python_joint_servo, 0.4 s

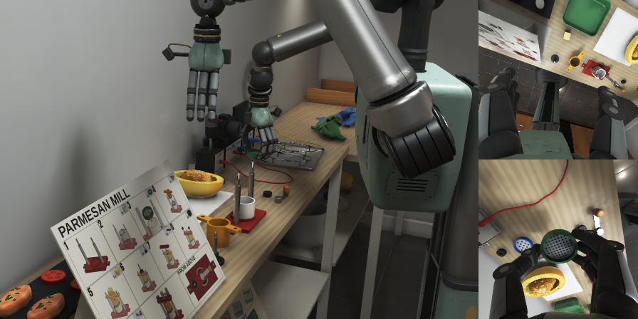R joints -3 117 -19 107 -61 19 -32, 374 -569 127, 0 1 -100, -77 64 1, 54, tips 0 -35 145, 23 30 147, 0 37 147, -23 28 146. L joints 149 -5 -123 84 -56 62 -89, 482 -63 376, 0 0 -100, 0 -100 0, 126, tips 0 76 145, 23 -74 147, 0 -74 147, -23 -74 147. Torso joints 752. Base. Camera 325 1318 697, 5 -95 -30, -100 -7 5
right.servo_j([-0.047, 2.036, -0.330, 1.871, -1.072, 0.340, -0.563])
right.gripper.move(0.054)
right.move_thumb(0.000, -0.035, 0.145)
right.move_index(0.023, 0.030, 0.147)
right.move_middle(0.000, 0.037, 0.147)
right.move_ring(-0.023, 0.028, 0.146)
left.servo_j([2.602, -0.093, -2.149, 1.473, -0.973, 1.086, -1.546])
left.gripper.move(0.126)
left.move_thumb(0.000, 0.076, 0.145)
left.move_index(0.023, -0.074, 0.147)
left.move_middle(0.000, -0.074, 0.147)
left.move_ring(-0.023, -0.074, 0.147)
torso.move(0.752)
base.move(0.000, 0.000, 0.000)

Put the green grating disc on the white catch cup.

right.servo_j([-0.058, 2.110, -0.111, 2.089, -1.142, 0.389, -0.278])
right.gripper.move(0.039)
right.move_thumb(0.000, -0.019, 0.142)
right.move_index(0.023, 0.023, 0.145)
right.move_middle(0.000, 0.023, 0.145)
right.move_ring(-0.023, 0.022, 0.145)
left.servo_j([2.599, -0.093, -2.147, 1.475, -0.972, 1.081, -1.543])
torso.move(0.753)
